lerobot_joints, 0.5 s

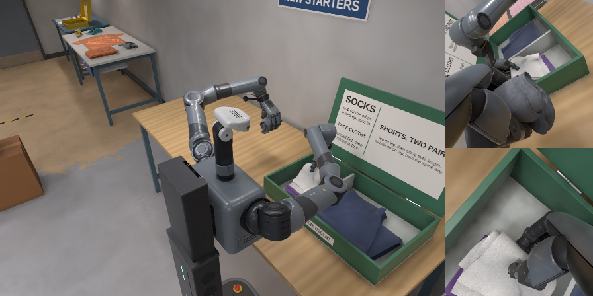R joints 81 16 -59 63 75 -97 60, 595 71 109, -59 0 -81, 81 1 -59, 7, tips 18 37 122, 25 60 124, 6 61 124, -13 56 121. L joints 114 93 -105 90 147 -78 -68, 534 338 254, 0 0 -100, -15 99 0, 25, tips 17 -27 123, 25 -68 124, 6 -68 124, -14 -63 121. Torso joints 569. Base. Camera -377 -724 1076, 42 71 -56, 84 -54 -6
{"right_j1.pos": 80.6, "right_j2.pos": 15.5, "right_j3.pos": -59.1, "right_j4.pos": 63.3, "right_j5.pos": 74.7, "right_j6.pos": -97.1, "right_j7.pos": 59.8, "right_grip.pos": 7, "right_thumb_x.pos": 17.5, "right_thumb_y.pos": 37.1, "right_thumb_z.pos": 122.4, "right_index_x.pos": 24.7, "right_index_y.pos": 60.2, "right_index_z.pos": 124.1, "right_middle_x.pos": 5.6, "right_middle_y.pos": 61.0, "right_middle_z.pos": 124.3, "right_ring_x.pos": -13.4, "right_ring_y.pos": 55.9, "right_ring_z.pos": 121.3, "left_j1.pos": 113.8, "left_j2.pos": 92.5, "left_j3.pos": -105.2, "left_j4.pos": 90.4, "left_j5.pos": 146.6, "left_j6.pos": -77.8, "left_j7.pos": -68.2, "left_grip.pos": 26, "left_thumb_x.pos": 16.5, "left_thumb_y.pos": -26.8, "left_thumb_z.pos": 123.3, "left_index_x.pos": 25.5, "left_index_y.pos": -68.2, "left_index_z.pos": 124.5, "left_middle_x.pos": 5.6, "left_middle_y.pos": -67.6, "left_middle_z.pos": 124.3, "left_ring_x.pos": -14.0, "left_ring_y.pos": -63.0, "left_ring_z.pos": 121.3, "t1.pos": 569.3, "forward.pos": 0.0, "left.pos": 0.0, "turn_left.pos": 0.0}

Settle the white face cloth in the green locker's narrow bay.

{"right_j1.pos": 82.1, "right_j2.pos": 15.9, "right_j3.pos": -56.8, "right_j4.pos": 64.1, "right_j5.pos": 77.6, "right_j6.pos": -101.6, "right_j7.pos": 60.3, "right_grip.pos": 0, "right_thumb_x.pos": 18.5, "right_thumb_y.pos": 48.5, "right_thumb_z.pos": 118.4, "right_index_x.pos": 23.7, "right_index_y.pos": 52.5, "right_index_z.pos": 121.3, "right_middle_x.pos": 5.6, "right_middle_y.pos": 56.2, "right_middle_z.pos": 122.4, "right_ring_x.pos": -13.5, "right_ring_y.pos": 56.0, "right_ring_z.pos": 121.2, "left_j1.pos": 113.8, "left_j2.pos": 92.5, "left_j3.pos": -105.2, "left_j4.pos": 90.4, "left_j5.pos": 146.6, "left_j6.pos": -77.8, "left_j7.pos": -68.2, "left_grip.pos": 25, "left_thumb_x.pos": 16.5, "left_thumb_y.pos": -27.3, "left_thumb_z.pos": 123.2, "left_index_x.pos": 25.4, "left_index_y.pos": -67.7, "left_index_z.pos": 124.4, "left_middle_x.pos": 5.6, "left_middle_y.pos": -67.5, "left_middle_z.pos": 124.4, "left_ring_x.pos": -14.3, "left_ring_y.pos": -63.4, "left_ring_z.pos": 121.3, "t1.pos": 569.3, "forward.pos": 0.0, "left.pos": 0.0, "turn_left.pos": 0.0}
